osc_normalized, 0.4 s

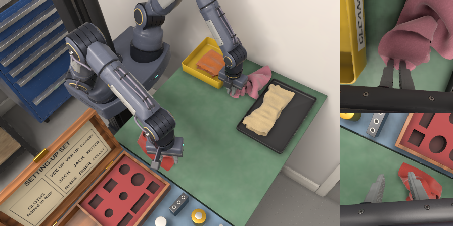R 538 -272 162, 0 0 -100, -87 -50 0, 42. L 507 180 15, 0 0 -100, 100 0 0, 10. Camera 889 -548 1091, -41 38 -83, 78 62 -10

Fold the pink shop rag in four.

[0.000, 0.000, 0.000, 0.000, 0.000, 0.000, 0.24, 0.000, -0.005, 0.014, 0.001, -0.007, -0.001, 0.88]
